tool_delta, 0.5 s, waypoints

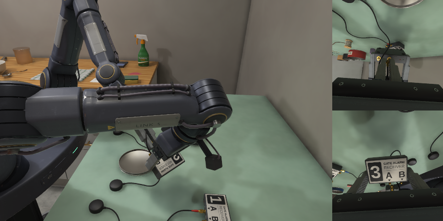R 0 361 444, -35 86 38, -73 0 -69, 84. L -32 338 467, 55 60 -59, 73 -1 68, 8. Camera 467, 0 46 89, 100 -1 0

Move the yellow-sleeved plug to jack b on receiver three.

R500500500500500500488 L501489500500500500492
